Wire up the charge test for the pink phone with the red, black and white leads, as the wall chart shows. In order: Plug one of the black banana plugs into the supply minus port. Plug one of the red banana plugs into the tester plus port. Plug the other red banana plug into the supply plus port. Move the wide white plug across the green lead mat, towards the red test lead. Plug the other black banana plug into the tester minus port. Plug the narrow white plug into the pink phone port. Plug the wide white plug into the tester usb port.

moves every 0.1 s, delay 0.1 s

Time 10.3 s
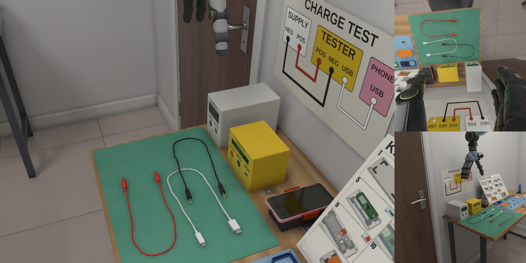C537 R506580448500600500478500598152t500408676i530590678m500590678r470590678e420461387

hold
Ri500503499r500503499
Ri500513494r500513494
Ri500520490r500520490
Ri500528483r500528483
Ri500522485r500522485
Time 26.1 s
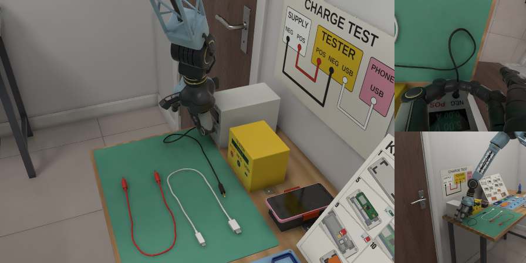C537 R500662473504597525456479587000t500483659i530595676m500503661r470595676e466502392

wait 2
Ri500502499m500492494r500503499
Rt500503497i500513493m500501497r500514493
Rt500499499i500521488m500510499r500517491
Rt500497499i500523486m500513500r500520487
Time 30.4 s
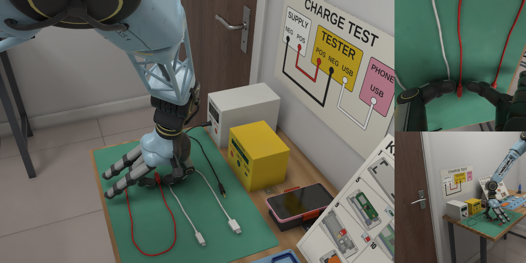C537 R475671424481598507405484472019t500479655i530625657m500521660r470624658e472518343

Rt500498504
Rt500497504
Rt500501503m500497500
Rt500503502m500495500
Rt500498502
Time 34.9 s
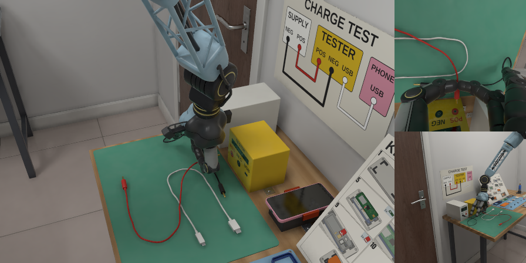C537 R502662436493598520464479591000t500483658i530600675m500503661r470596676e468503361

hold
hold
R500500500
hold
hold
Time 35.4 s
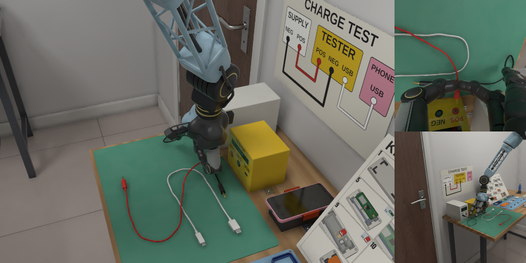C537 R503662436494598520463479591000t500483658i530600675m500503661r470596676e468503361

R505500502
R511501504500499500500
R515501506
R514502506500499500500
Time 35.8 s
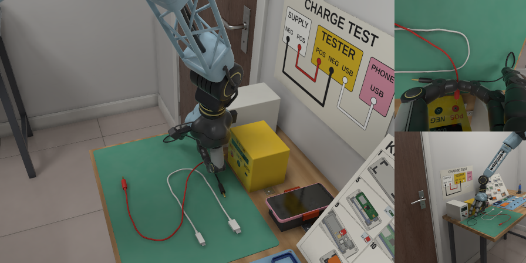C537 R506662437493598520462479590000t500483658i530600675m500503661r470596676e469506361

R512502505
R509503503501499499500
R507500501503497493500
R504495500505496488500
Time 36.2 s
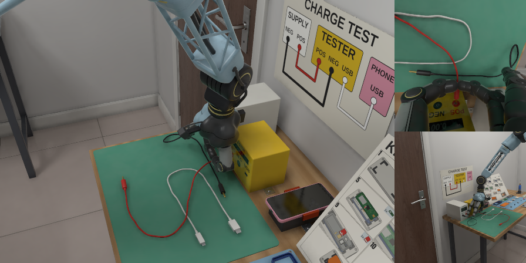C537 R510663438496598521460479589000t500483658i530600675m500503661r470596676e470507362

R502493500505496490500
R502495501503498495500
R502499500
hold
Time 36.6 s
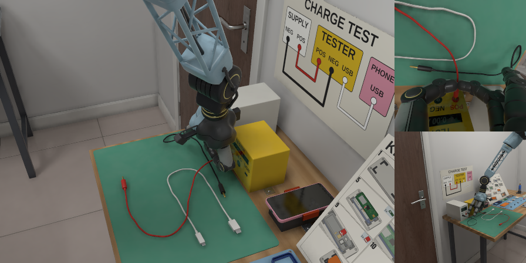C537 R510662438503597525455479587000t500483659i530600675m500503661r470596676e468504362

hold
R505498501
R507498503
R509498504
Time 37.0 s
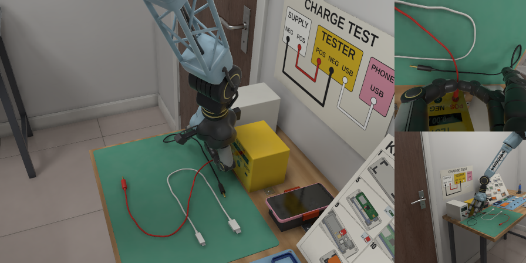C537 R511662438504597525455479587000t500483659i530600675m500503661r470596676e468504362

R509498504
R511497504
R513497505
R512497505
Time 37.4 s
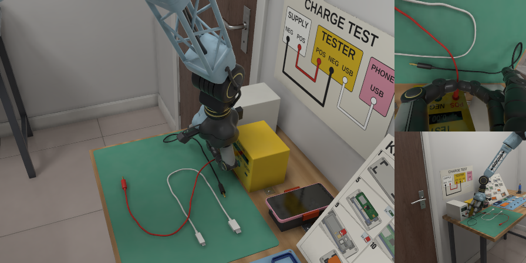C537 R512662439503597525456479587000t500483659i530600675m500503661r470596676e469505362

hold
hold
hold
R503499501
R498500499
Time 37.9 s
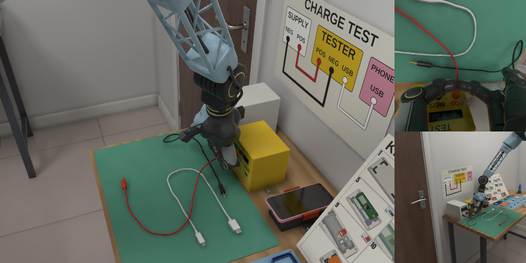C537 R513662439503597525456479587000t500483659i530600675m500503661r470596676e469505362

R497500499
hold
hold
Ri500502498m500492494r500502499
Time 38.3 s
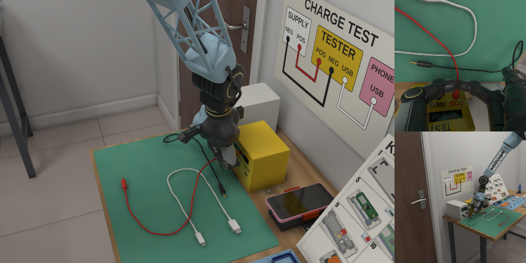C537 R513662439504597525455479587000t500483659i530600675m500503661r470596676e468504362

Rt500503497i500512493m500501497r500513493
Rt500499499i500520487m500511499r500523486
Rt500497499i500520486m500514500r500519488
Rt500496500i500513489m500513501r500515489
Ri500506495m500507501r500510492
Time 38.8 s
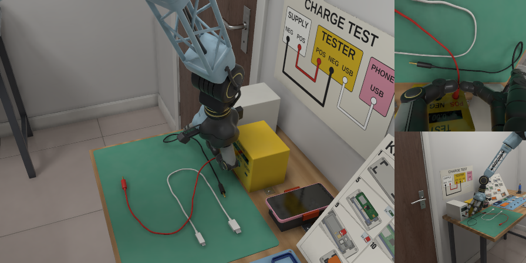C537 R512662439504597525455479587005t500483658i530617664m500511659r470615665e468504362

Rt500499500i500504496m500502500
Ri500505496
hold
hold
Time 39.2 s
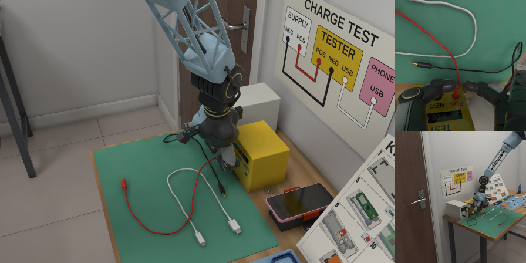C537 R512662439504597525455479587014t500480658i530622659m500518660r470624657e468504362

Ri500501499
hold
hold
R494490497t500497500m500503500
R486481494500498500500
